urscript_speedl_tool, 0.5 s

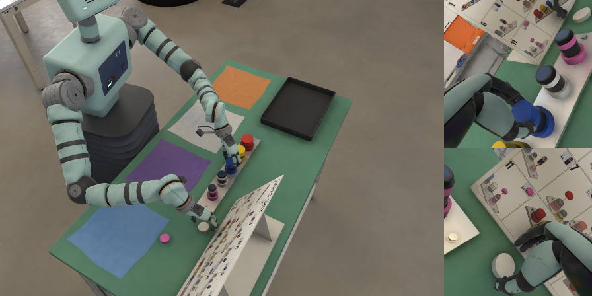R -64 1071 581, 0 100 0, 94 0 -35, 56, tips 13 5 104, 18 74 105, 3 73 105. L 31 1038 824, 2 100 -1, -64 2 77, 32, tips 13 -17 104, 18 -60 105, 4 -62 105. Base. Camera 1103, 0 76 65, 100 0 0

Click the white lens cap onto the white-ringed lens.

speedl(in_tool([0.000, 0.000, 0.000, 0.00, 0.00, 0.00]), a=5) # right
rq_move(80) # right
set_thumb([0.000, 0.000, 0.000]) # right
set_index([0.000, 0.000, 0.000]) # right
set_middle([0.000, 0.000, 0.000]) # right
speedl(in_tool([0.001, 0.000, -0.007, 0.00, 0.00, 0.00]), a=5) # left
rq_move(199) # left
set_thumb([-0.005, 0.017, 0.010]) # left
set_index([0.000, -0.012, 0.006]) # left
set_middle([-0.001, -0.003, 0.001]) # left
set_base([0.000, 0.000, 0.000])
